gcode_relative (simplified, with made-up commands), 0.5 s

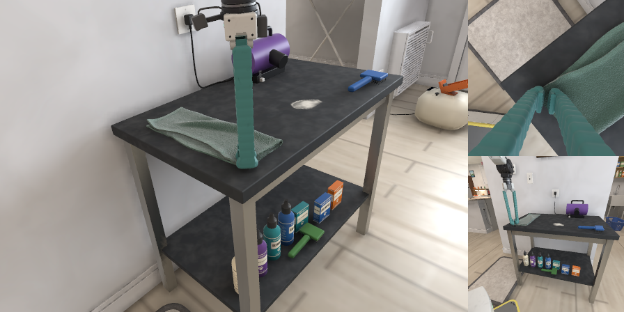R 470 563 809, 1 1 -100, 100 1 1, 8. Camera -186 582 1202, 86 1 -51, -3 -100 -7

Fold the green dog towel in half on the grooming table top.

G91 G1 X3.3 Y-2.1 Z20.1 A-0.2 B0.4 C0.5 S48.5
